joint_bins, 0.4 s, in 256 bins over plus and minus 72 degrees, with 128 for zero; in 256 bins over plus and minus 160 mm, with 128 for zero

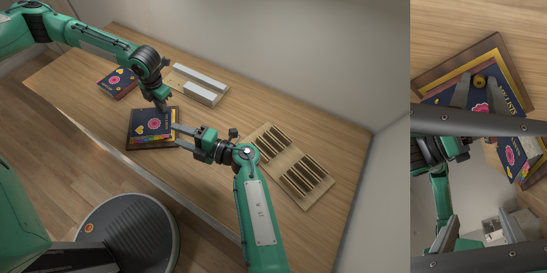R joints 48 48 -69 101 -31 60 5, 476 -73 169, -32 94 -9, -12 -14 -98, 60. L joints 73 35 -90 103 75 -83 78, 543 123 69, -1 -1 -100, 15 -99 1, 25. Torso joints 663. Base. Camera 344 -337 659, 33 36 -87, 70 -71 -3

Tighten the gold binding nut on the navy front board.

128 128 128 128 128 128 128 138 123 128 134 128 125 125 206 59 129 128 128 128
